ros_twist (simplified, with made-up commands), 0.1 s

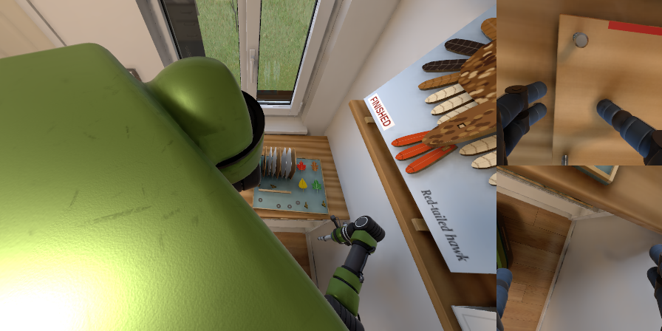R 512 2 828, 25 14 -96, 97 -4 25, 126, tips 0 -75 146, 12 74 147, -12 74 147. L 62 747 834, -5 4 -100, -91 42 7, 48, tips 0 25 145, 12 -39 149, -12 -39 149. Base. Head 64 59. Camera 65 62 1721, 22 46 -86, 90 -43 0

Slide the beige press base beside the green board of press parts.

right_twist: {linear: {x: -0.003, y: 0.001, z: 0.002}, angular: {x: 0.00, y: 0.00, z: 0.00}}
right_gripper: {position: 0.126}
right_thumb: {thumb_x: 0.000, thumb_y: 0.000, thumb_z: 0.000}
right_index: {index_x: 0.000, index_y: 0.000, index_z: 0.000}
right_middle: {middle_x: 0.000, middle_y: 0.000, middle_z: 0.000}
left_twist: {linear: {x: -0.030, y: 0.019, z: 0.029}, angular: {x: -0.06, y: -0.10, z: -0.01}}
left_gripper: {position: 0.126}
left_thumb: {thumb_x: 0.000, thumb_y: 0.057, thumb_z: -0.058}
left_index: {index_x: 0.000, index_y: 0.000, index_z: 0.000}
left_middle: {middle_x: 0.000, middle_y: -0.066, middle_z: -0.052}
cmd_vel: {linear: {x: 0.000, y: 0.000}, angular: {z: 0.00}}
head: {pan: 0.00, tilt: 0.00}
